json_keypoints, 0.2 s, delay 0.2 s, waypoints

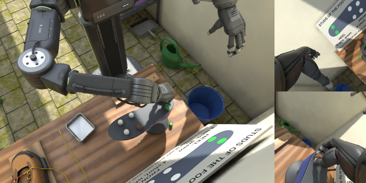R 539 -38 195, 0 -3 -100, 3 100 -3, 11, tips 14 28 104, 20 52 104, 5 52 104, -8 35 48, -18 35 43. L 541 172 374, 0 0 -100, -100 0 0, 81, tips 13 10 103, 18 -89 104, 3 -90 105, -11 -90 102, -24 -88 86. Base. Camera 762 -246 864, -39 20 -90, 52 86 -4
{"right": {"points": [539.3, -34.6, 315.4, 538.7, -53.1, 195.9, 539.6, -22.1, 195.1], "thumb": [14.0, 28.3, 103.9], "index": [19.8, 51.6, 104.4], "middle": [5.2, 52.3, 104.5], "ring": [-8.1, 34.6, 47.8], "little": [-18.2, 34.7, 43.1]}, "left": {"points": [541.2, 171.6, 494.1, 490.8, 171.5, 374.1, 591.4, 171.6, 374.0], "thumb": [12.6, 10.3, 103.3], "index": [17.7, -89.0, 104.3], "middle": [3.3, -89.5, 105.2], "ring": [-10.6, -90.1, 102.1], "little": [-23.6, -87.9, 85.7]}, "base": [0.0, 0.0, 0.000]}

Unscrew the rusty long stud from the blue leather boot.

{"right": {"points": [540.2, -35.6, 315.4, 537.3, -53.9, 195.5, 543.1, -18.5, 195.3], "thumb": [13.5, 25.7, 103.7], "index": [19.8, 52.5, 103.5], "middle": [6.0, 54.0, 104.1], "ring": [-8.2, 34.2, 48.0], "little": [-17.8, 34.1, 43.1]}, "left": {"points": [542.0, 172.0, 493.6, 491.6, 171.9, 373.7, 592.2, 172.0, 373.5]}, "base": [0.0, 0.1, 0.001]}
